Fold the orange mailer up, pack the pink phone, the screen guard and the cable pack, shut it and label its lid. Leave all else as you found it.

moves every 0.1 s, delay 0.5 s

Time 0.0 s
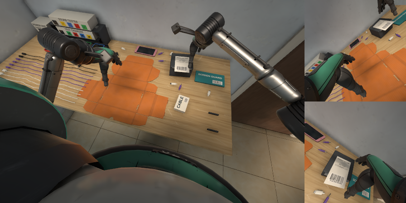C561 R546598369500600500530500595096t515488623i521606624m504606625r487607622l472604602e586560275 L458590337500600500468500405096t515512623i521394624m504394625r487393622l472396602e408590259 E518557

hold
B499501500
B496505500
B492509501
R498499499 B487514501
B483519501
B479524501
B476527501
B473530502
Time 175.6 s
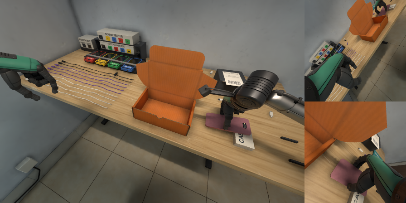C545 R569589320515598483537510592057t515509624i524581625m507581625r489543555l478542551e617557252 L418558320500600500425500433018t515476624i515429626m506457574r490459566l478461560e381563244 E500531

Rt500504500i500498500m500498500
Rt500499500i500501500m500501500
R500499500t500499500i500502500m500502500
Rt500498500i500502500m500502500
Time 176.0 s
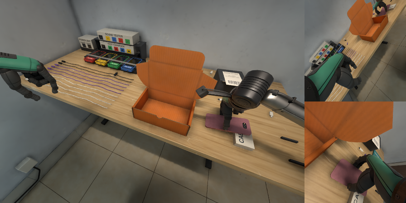C545 R569590320517597482537511592057t515509624i524581625m507581625r489543555l478542551e617558253 L418558320500600500425500433018t515476624i515429626m506457574r490459566l478461560e381563244 E500531

Rt500497500i500503500m500503500
Rt500494500i500507500m500506500r500499501l500499501
Rt500491500i500511500m500511500r500499502l501497503
Rt500493500r500500505l501497504
Rr500499504l501499504
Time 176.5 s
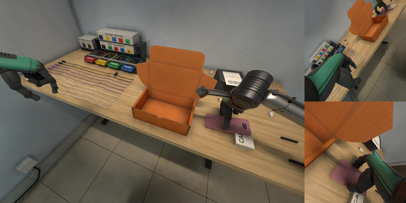C545 R569590320517597482537511592060t515508624i524582625m507583625r489543555l478542551e617558253 L418558320500600500425500433018t515476624i515429626m506457574r490459566l478461560e382563244 E500531

Rt500499500r500499506l501500503
R500499499501500500500
R500498499503500501500t500501500r500499505l500500502
R500498498505500502500
R500498498505500502500l500500502
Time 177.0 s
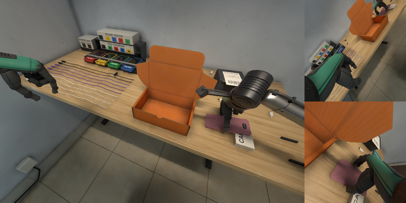C545 R569590320517597482537511592078t515500625i524593625m507592625r490542558l478540553e617558253 L418558320500600500425500433018t515476624i515429626m506457574r490459566l478461560e382563244 E500531

R500498498
Rl501500502
R500500500501500500500
hold
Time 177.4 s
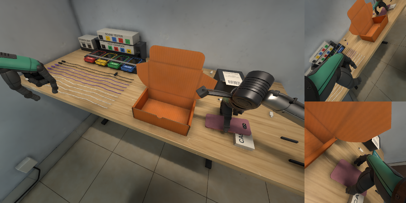C545 R569589320516597484537509592080t515499624i524594625m507594625r490541564l479540556e617557252 L418558320500600500425500433018t515476624i515429626m506457574r490459566l478461560e382563244 E500531

hold
hold
R502500496503499501500
R503501493506497501500
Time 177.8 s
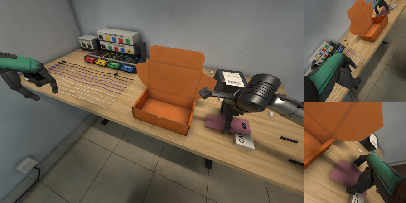C545 R569589320514598488537506593080t515500625i524594625m507594625r490540566l478539559e619556250 L418558320500600500425500433018t515476624i515429626m506457574r490459566l478461560e382563244 E500531

R503503494
R502506497502499500500
R501507500
R501505500
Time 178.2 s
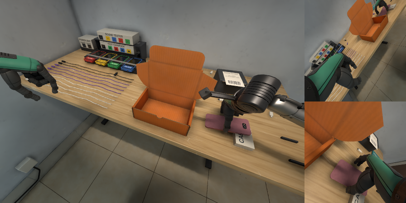C545 R569589320514598489537505593080t515500625i524594625m507594625r490540566l479540559e619556249 L418558320500600500425500433018t515476624i515429626m506457574r490459566l478461560e382563244 E500531

hold
R500500500
hold
hold
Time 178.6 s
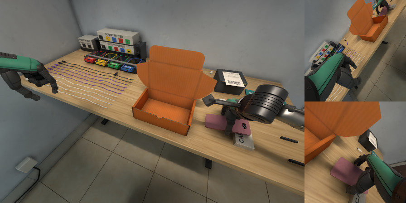C545 R570591318514599495535500594080t515500625i524594625m507594625r490540566l479540559e622553244 L418558320500600500425500433018t515476624i515429626m506457574r490459566l478461560e381563244 E500531

Rt500502500i500497500m499497500
Rt500504500i500494500m499495500
R500499500t500504500
Rt500504500i500494500m500495500
Rt500504500i500494500m500495500
Rt500499500i500494500m500495500
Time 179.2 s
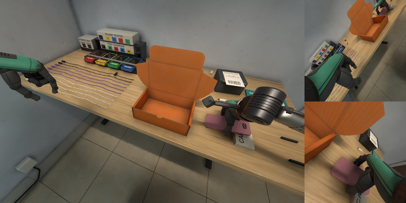C545 R570592318514599495535500594080t515500625i524594625m507594625r490540566l479540559e622553244 L418558320500600500425500433018t515476624i515429626m506457574r490459566l478461560e382563244 E500531

Ri500499500m500495500
Rt500504500i500499500m500499500
R500500500t500512500i499497500m500499500r500500498l500500499
Rt501517500i499494500m500496499r500500497l500500497
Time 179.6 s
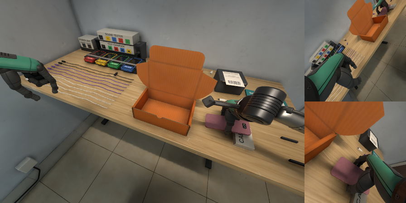C545 R570592318514599495535500594069t515504625i524587625m506588625r490540566l479540559e622553244 L418558320500600500425500433018t515476624i515429626m506457574r490459566l478461560e382563244 E500531

Rt500516500i499492500m500494499
Rt501516500i500491500m500492499r500500497
R500499500r500500497l501501498
R500496500l501501498
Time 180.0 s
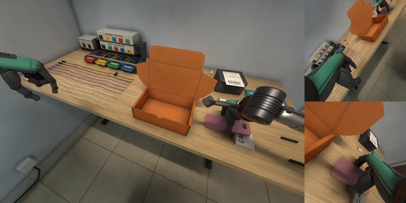C545 R570592318514599495535500594068t515503624i524585625m506585625r490540566l479540559e622553244 L418558320500600500425500433018t515476624i515429626m506457574r490459566l478461560e382563244 E500531

R500492499m500493499r500500497l501501498
R499488497500500501500l500500498
R497486495500501502500r500501497l500500498
R496484493499502502500
R496485493r500501498l500501498
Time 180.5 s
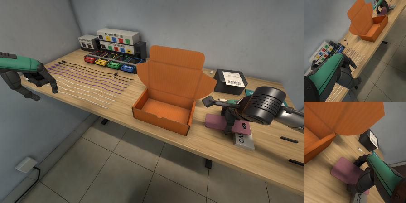C545 R570592318514599495535500594065t515505625i524585625m506585625r490540562l479540556e622553244 L418558320500600500425500433018t515476624i515429626m506457574r490459566l478461560e382563244 E500531

R497490495499501501500
hold
Rr500501499
hold
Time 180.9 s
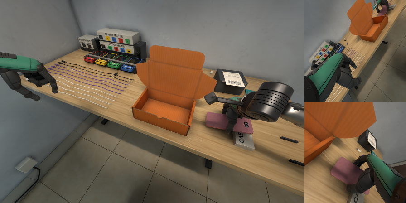C545 R569588317512599495535500594065t515505625i524585625m506585625r490540559l479541553e622552244 L418558320500600500425500433018t515476624i515429626m506457574r490459566l478461560e381563244 E500531

R499497499
R491483493499503501500r500501499
R483469488498505501500e490503524
R475470491498506501500e486498535
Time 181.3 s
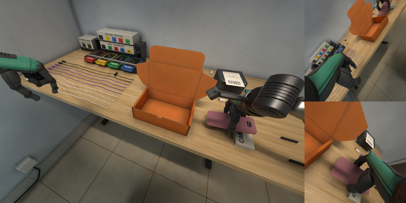C545 R568584315511599494537502593065t515505625i524585625m506585625r490541557l478541552e622552245 L418558320500600500425500433018t515476624i515429626m506457574r490459566l478461560e382563244 E500531

R470478496498505502500e486487537
R467485500499504502500e486474537
R462488504500504502500e483466539
R456492508500503502500e475470542
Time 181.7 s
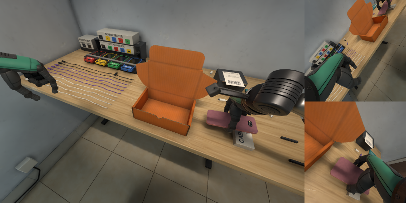C545 R567581314510599493538503592065t515505625i524585625m506585625r490542556l478542551e621552247 L418558320500600500425500433018t515476624i515429626m506457574r490459566l478461560e381563244 E500531

R453494512501501503500e471479539
R453496514502499503500e469482534
R454497515503498503500e469478530
R454498517504496503500e469472525
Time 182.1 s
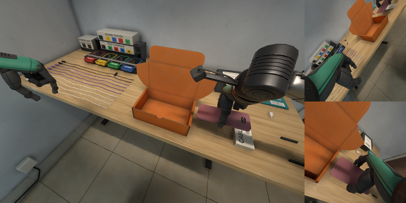C545 R553571312507599490545505589065t515505625i524585625m506585625r490542556l478542551e616548261 L418559320500600500425500433018t515476624i515429626m506457574r490459566l478461560e381563244 E500531

R455499518505495503500e469469521
R458501519505495502500e470469517
R465509521504496502500e472482514
R475513520503497502500e481494509
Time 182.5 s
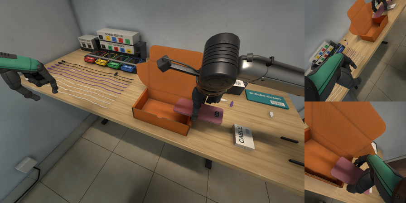C545 R534569317504600492546505589065t515505625i524585625m506585625r490542556l478542551e604537277 L418558320500600500425500433018t515476624i515429626m506457574r490459566l478461560e382563244 E500531

R487510512502498502500e490503505
Re498503501
hold
hold
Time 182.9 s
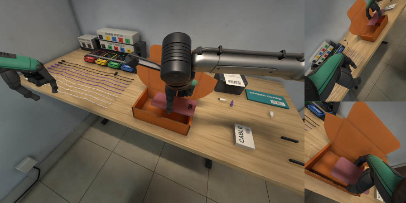C545 R516570325502600498541501591065t515505625i524585625m506585625r490542556l478542551e591525287 L418558320500600500425500433018t515476624i515429626m506457574r490459566l478461560e382563244 E500531

hold
R502516503
R504532507
R504539506
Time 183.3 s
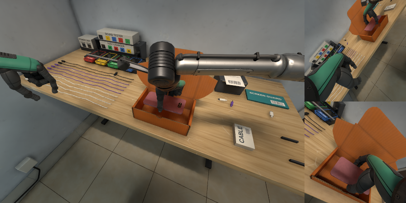C545 R511574329500600500539500592065t515505625i524585625m506585625r490542556l478542551e585524289 L418558320500600500425500433018t515476624i515429626m506457574r490459566l478461560e381563244 E500531

R502535503e499514501
R500526500e499509501
R500516499
R500506499
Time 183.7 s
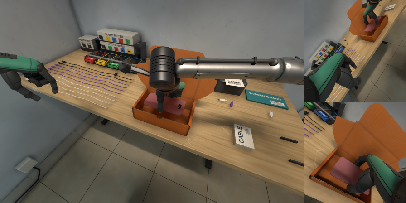C545 R511578330500600500539500592065t515505625i524585625m506585625r490542556l478542551e586525289 L418559320500600500425500433018t515476624i515429626m506457574r490459566l478461560e382563244 E500531

R500501500
R500499500
hold
R500500499t501512500i499493500m500495500
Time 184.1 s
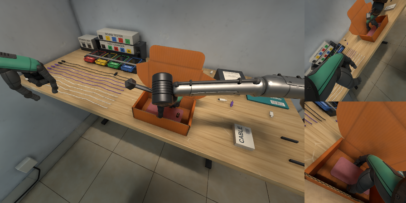C545 R512591332500600500539500592065t515505625i524585625m506585625r490542556l478542551e585531290 L418558320500600500425500433018t515476624i515429626m506457574r490459566l478461560e382563244 E500531

Rt500504500i500498500m500498500
R500499500t500499500i500501500m500501500
Rt500499500i500501500m500501500
Rt500499500i500502500m500502500
Rt500498500i500503500m500503500
Rt500495500i500507500m500507500r500499501l500499501
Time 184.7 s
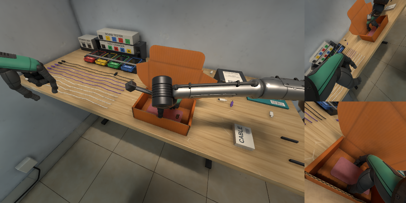C545 R512592332500600501539499592065t515505625i524585625m506585625r490542556l478542551e585532290 L418558320500600500425500433018t515476624i515429626m506457574r490459566l478461560e382563244 E500531

Rt500496500r500497503l500499504
Rt500499500r500498506l500499503
Rm500503500l501498504
R500497500r500500503l501498503
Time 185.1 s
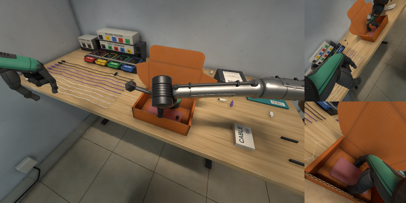C545 R512592332500600500539500592070t515502624i524587626m506587625r490542556l478542551e585532290 L418558320500600500425500433018t515476624i515429626m506457574r490459566l478461560e382563244 E500531

R500484499r500500502l501499503
R500468498r500500502
R501452494r500500502l500500502e504478497
R504443489r500500502e506473495
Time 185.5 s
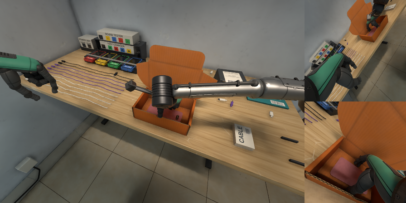C545 R512592332500600500539500592079t515499624i524593626m506593625r490540560l478540554e585532290 L418558320500600500425500433018t515476624i515429626m506457574r490459566l478461560e382563244 E500531

R515448476499501499500r500500502e514476490
R528462466498502499500m500499500l500500501e525477482
R544480468496505498500e538480473
R557494475495507498500e544493466
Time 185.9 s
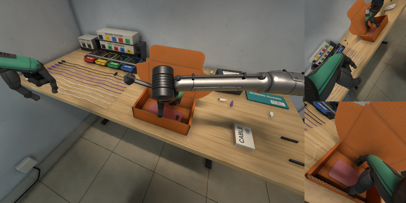C545 R512583331500600501539500592080t515499624i524593626m506594625r490540563l479539558e586530289 L418558320500600500425500433018t515476624i515429626m506457574r490459566l478461560e382563244 E500531

R564502482494506497500e548505460
R566503487495504497500e546510454
R566502493e543513448
R566500499498500498500e538513444
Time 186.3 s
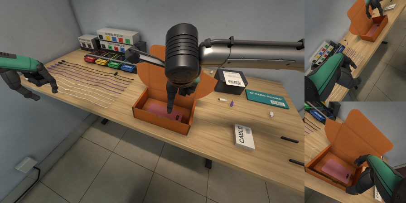C545 R520564320501600500540500591079t515499624i524593626m506594625r490540565l478539559e592520285 L418558320500600500425500433018t515476624i515429626m506457574r490459566l478461560e382563244 E500531

R565501508499498499500
R564500517500498499500
R561501525501498500500
R559500531502498500500
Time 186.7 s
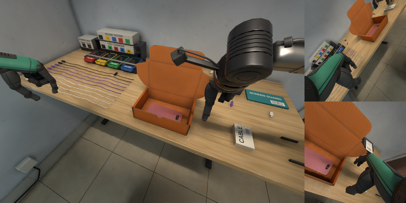C545 R543565314503600493547504588079t515499624i524593626m506594625r490540566l478539559e611520269 L418558320500600500425500433018t515476624i515429626m506457574r490459566l478461560e382563244 E500531

R557499534503498500500
R557499534503498501500
R557499534503498501500
R557500535503498501500
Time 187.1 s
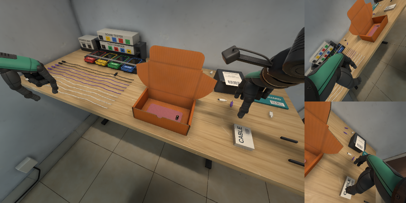C545 R573565318504600492545505589079t515499624i524593626m506594625r490540566l478539559e624526247 L418558320500600500425500433018t515476624i515429626m506457574r490459566l478461560e381563244 E500531

R556500535503498501500
R556501535
R555504535503498501500
R552512533503498501500
